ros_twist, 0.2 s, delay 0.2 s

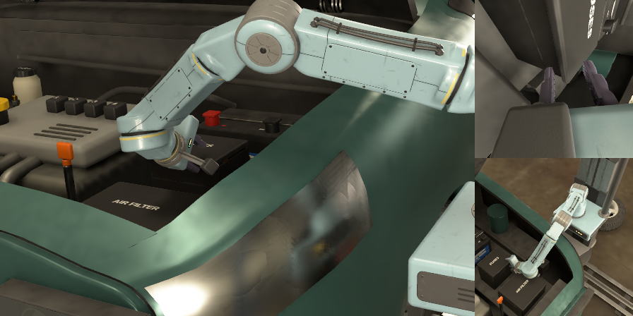R 703 -39 183, -1 -79 -62, 0 -62 79, 41. Base. Camera -132 1188 724, 48 -81 -34, -87 -49 -6

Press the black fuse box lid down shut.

twist: {linear: {x: -0.069, y: 0.065, z: 0.212}, angular: {x: 0.22, y: -0.01, z: 0.01}}
gripper: {position: 0.070}
cmd_vel: {linear: {x: 0.000, y: 0.000}, angular: {z: 0.00}}
